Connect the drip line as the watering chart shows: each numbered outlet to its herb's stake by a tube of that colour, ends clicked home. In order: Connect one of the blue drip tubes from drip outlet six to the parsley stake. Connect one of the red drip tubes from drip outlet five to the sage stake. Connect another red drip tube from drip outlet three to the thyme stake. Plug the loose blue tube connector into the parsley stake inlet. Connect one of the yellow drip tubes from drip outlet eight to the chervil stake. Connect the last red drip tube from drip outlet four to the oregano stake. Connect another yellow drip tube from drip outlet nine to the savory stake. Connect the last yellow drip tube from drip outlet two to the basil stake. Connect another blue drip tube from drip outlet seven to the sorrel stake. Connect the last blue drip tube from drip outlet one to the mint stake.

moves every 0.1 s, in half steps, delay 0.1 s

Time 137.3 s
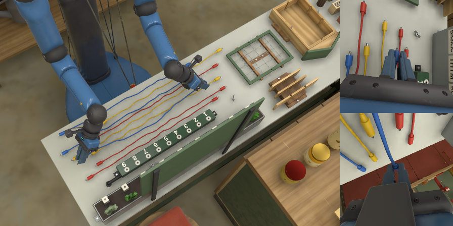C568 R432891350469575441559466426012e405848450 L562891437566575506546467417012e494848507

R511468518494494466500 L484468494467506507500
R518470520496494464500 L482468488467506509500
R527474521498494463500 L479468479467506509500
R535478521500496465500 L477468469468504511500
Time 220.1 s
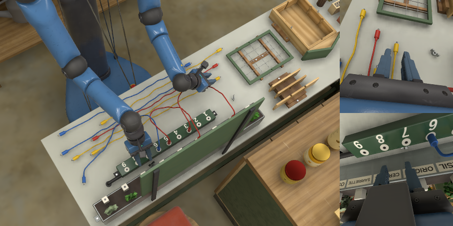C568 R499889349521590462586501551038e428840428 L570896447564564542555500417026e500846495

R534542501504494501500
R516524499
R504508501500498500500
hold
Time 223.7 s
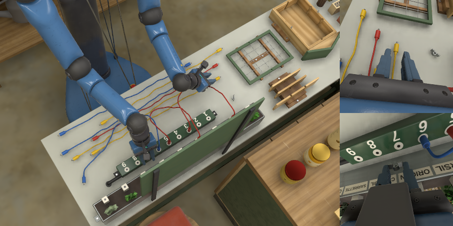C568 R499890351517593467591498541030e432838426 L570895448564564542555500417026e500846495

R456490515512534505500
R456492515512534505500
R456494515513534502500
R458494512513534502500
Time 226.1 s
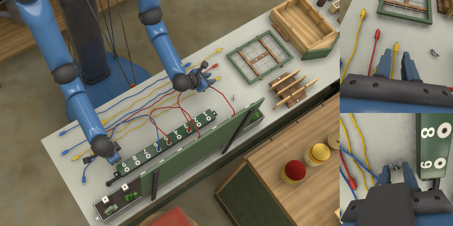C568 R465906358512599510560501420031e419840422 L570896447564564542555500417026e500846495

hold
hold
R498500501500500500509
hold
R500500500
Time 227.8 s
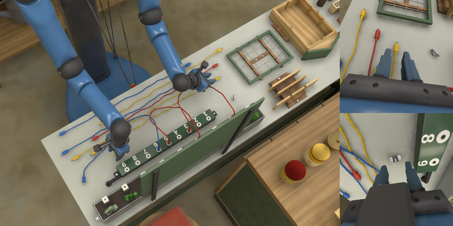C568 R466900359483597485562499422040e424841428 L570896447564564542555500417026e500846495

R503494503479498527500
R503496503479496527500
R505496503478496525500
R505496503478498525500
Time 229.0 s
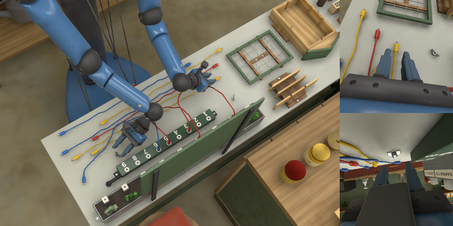C568 R469898361438556445567500425040e441836432 L570896447564564542555500417026e500846495

R498500501500500500500
R498500501
R498504499499498502500
R494512493494492508500
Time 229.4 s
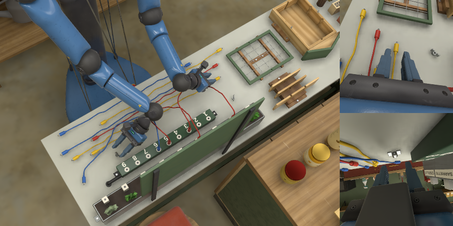C568 R469898361438556445567500425040e441835432 L570895447564564542555500417026e500846495

R491520492492492509500
R491528492495496504500
R495528495
R498520499
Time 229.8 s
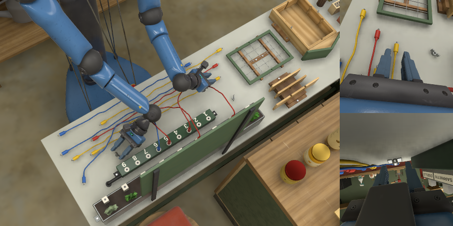C568 R467903359438550440570500428040e443834431 L570896448564564542555500417026e500846495

R500512500500500500500
hold
hold
hold
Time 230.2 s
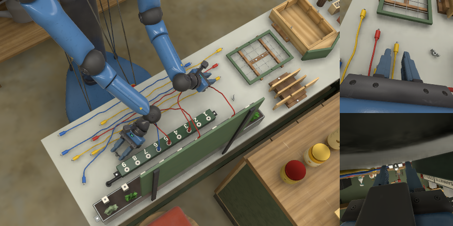C568 R467905359438550439570500428039e446832429 L570895448564564542555500417026e500846495

R498504501502500499497
hold
hold
R500504500500500500496
hold
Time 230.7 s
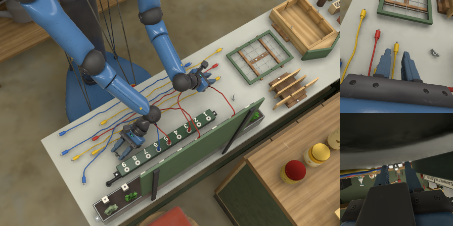C568 R467905359438550440570500428037e446832429 L570895448564564542555500417026e500846495

R500504500502500499497
hold
R498504501502500499497
hold
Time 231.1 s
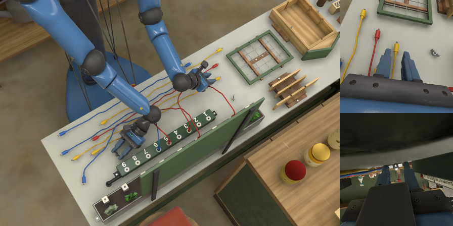C568 R467905359438550439570500428032e446832429 L570895448564564542555500417026e500846495

R498504501502500499497
hold
hold
R498504501500500500496
R498504501500500500508
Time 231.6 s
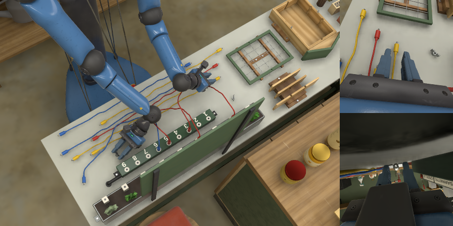C568 R467905359438550439570500428030e446832429 L570895448564564542555500417026e500846495

hold
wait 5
R498496501508500491509
R498488501516502483500
R498484501521502477500
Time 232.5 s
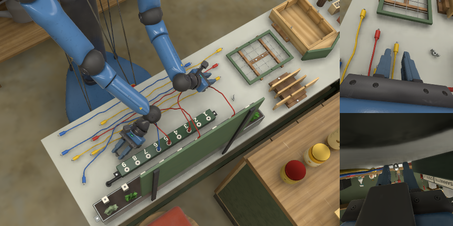C568 R467904359439553440570500429030e443834430 L570896448564564542555500417026e500846495

R500484500522502475500
R501488502521502473500
R501492502523502473500
R502496501523502473500
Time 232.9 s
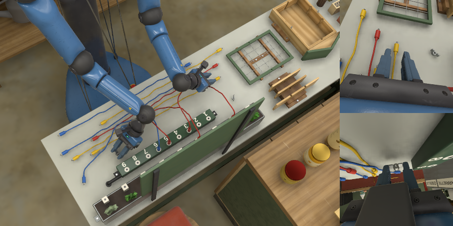C568 R467901359451572452569498427030e433840433 L570895448564564542555500417026e500846495

R502496501523502473500
R502496501523502473500
R501498502523502473500
R501500502524502474500
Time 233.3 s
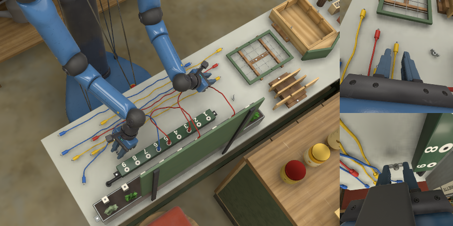C568 R468900360467589467567497426030e427841432 L570896447564564542555500417026e500846495

R503500503524502474500
R502498501523502473500
R502498501521502473500
R502500501521502473500
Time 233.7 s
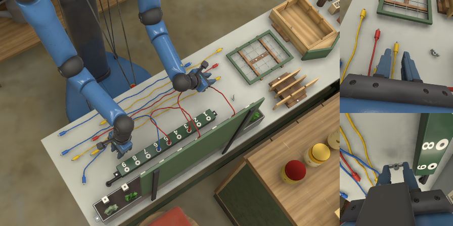C568 R468900360486598485565497424030e424842430 L570896447564564542555500417026e500846495

R501500502523502473500
R501500504523502473500
R503500503523502473500
R502500501523500473500
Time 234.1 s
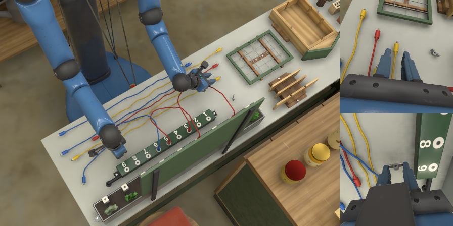C568 R469900361507600502564497423030e420842427 L570896447564564542555500417026e500846495

R502500501523500473500
R501500504523502473500
R501500502523502473500
R502500501523502473500
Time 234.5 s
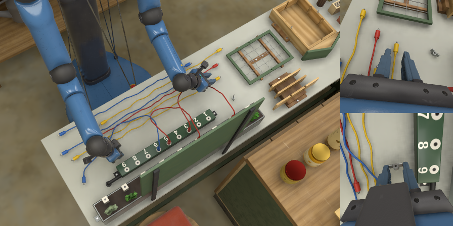C568 R469901361528594520562498422030e417840422 L570896447564564542555500417026e500846495

R503502503523502473500
R502504501523502473500
R501506502522502475500
R500512500520502476500
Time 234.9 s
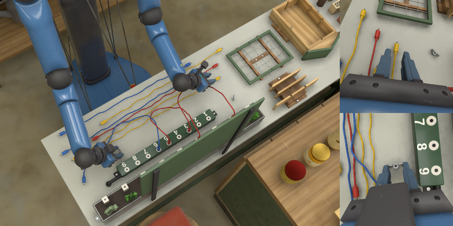C568 R470901362547581535561499421030e415837415 L570896447564564542555500417026e500846495

R500518500519502478500
R500516500511500487500
R500510500503500497500
R499506502
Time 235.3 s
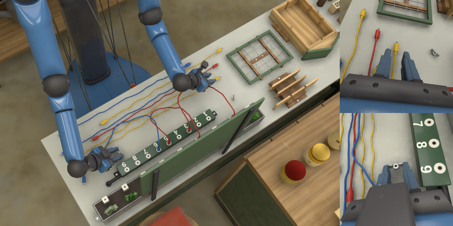C568 R470904362560567545560500420030e415832406 L570896447564564542555500417026e500846495

hold
hold
R500500500500500500510
R500500500500500500508
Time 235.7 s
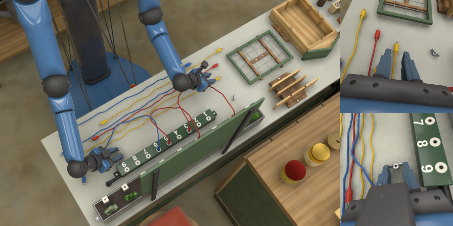C568 R470905362559567545560500420030e415832405 L570896448564564542555500417026e500846495

hold
hold
hold
hold
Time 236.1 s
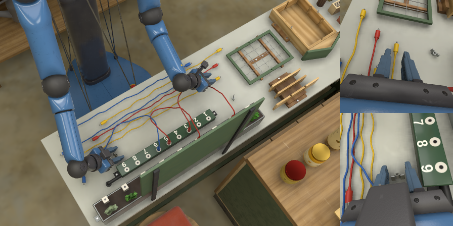C568 R470905362559567545560500420038e415832405 L570896447564564542555500417026e500846495

hold
hold
R500482500501504498500
R498462499503506495500
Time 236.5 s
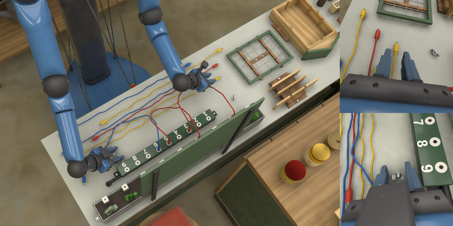C568 R470905362560567544560500420038e415832405 L570896447564564542555500417026e500846495

R483450490504510493500
R467446480505514490500
R459456474507514490500
R461466474510516493500
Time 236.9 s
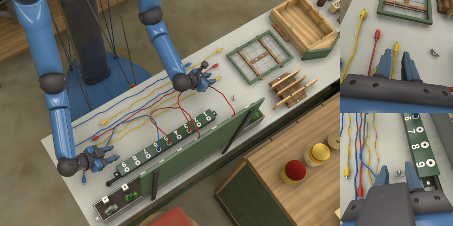C568 R465894359567562541552499415038e411836410 L570896448564564542555500417026e500846495

R477482484523524506500
R493494496539534520500
R501498502554544530500
R501500502564554536500
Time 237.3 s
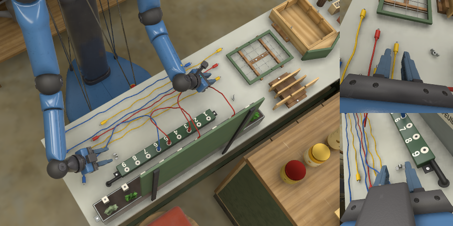C568 R461891356571559539531524408038e408836410 L570896447564564542555500417026e500846495

R500500500571558538500
R500500500574560539500
R500498500574560541500
R500500500574560541500
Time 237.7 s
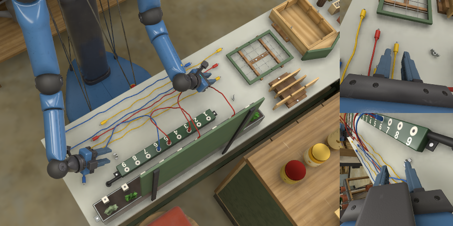C568 R461891356571559539478571433038e408835409 L570896447564564542555500417026e500846495

R500500500572562542500
R500498500572562542500
R501498502574562539500
R501500502574560539500
